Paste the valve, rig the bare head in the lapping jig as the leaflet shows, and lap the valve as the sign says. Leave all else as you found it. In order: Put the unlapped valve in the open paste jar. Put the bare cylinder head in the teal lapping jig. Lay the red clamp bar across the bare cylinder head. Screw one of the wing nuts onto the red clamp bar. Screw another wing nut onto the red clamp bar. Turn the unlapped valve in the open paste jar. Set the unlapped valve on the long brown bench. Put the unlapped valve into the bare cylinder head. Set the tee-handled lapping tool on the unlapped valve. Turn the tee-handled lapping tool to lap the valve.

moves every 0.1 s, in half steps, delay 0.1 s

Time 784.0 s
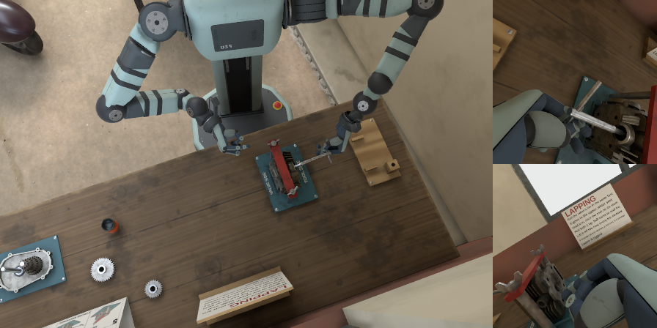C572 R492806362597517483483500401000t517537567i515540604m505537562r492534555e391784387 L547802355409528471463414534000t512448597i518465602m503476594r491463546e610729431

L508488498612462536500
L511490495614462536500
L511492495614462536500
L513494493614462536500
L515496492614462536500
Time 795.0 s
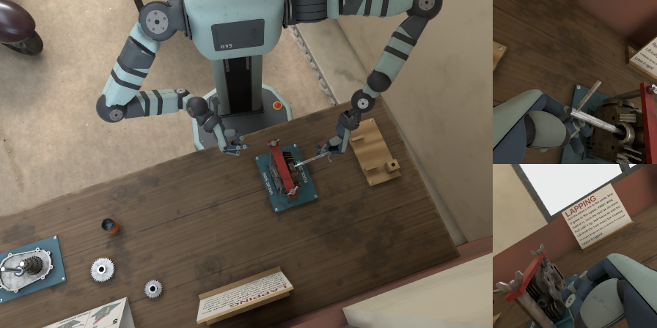C572 R492806362597517483483500401000t517537567i515540604m505537562r492534555e392784387 L547803355408528471461419544000t512448597i518465603m504476594r491463546e610729431

L508486500610462535500
L510488498611462534500
L512490497614462536500
L511492495614462536500
L513494493614462536500
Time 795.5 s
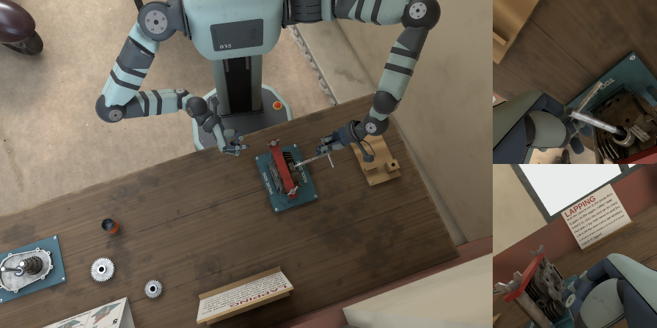C572 R492806362597517483483500401000t517537567i515540604m505537562r492534555e392784387 L546799354409528470492416446000t512448597i518465602m504476594r491463547e601721412

L515496492614462536500t507480484
L513496493614462538500
L512496497596468530500
L509498510518492506500
L505498521439518480500t506481485
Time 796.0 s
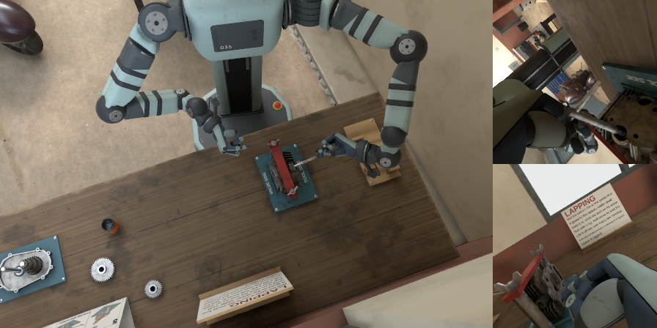C572 R492806362597517483483500401000t517537567i515540604m505537562r492534555e392784387 L546797351409528470525480405000t512448597i518465603m504476594r491463547e598735402

L505504530397530466500
L509512529390532461500
L512516524388534462500e521456569
L515520519390534461500e526482570
L518524514390534461500e532508572
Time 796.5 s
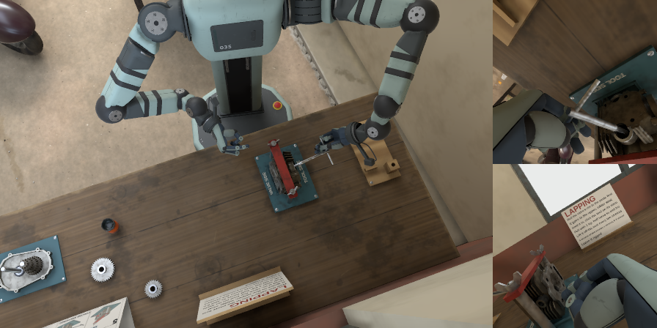C572 R492806362597516483483500401000t517537567i515540604m505537562r492534555e392784387 L545799356408527470487410458000t512447597i518465602m504476594r491463547e602720414

L519524510390532461500e537534573
L520524505391532461500e539562575
L521524501392530463500e538586577
L521522495395530466500e529596567
L521520493397528466500
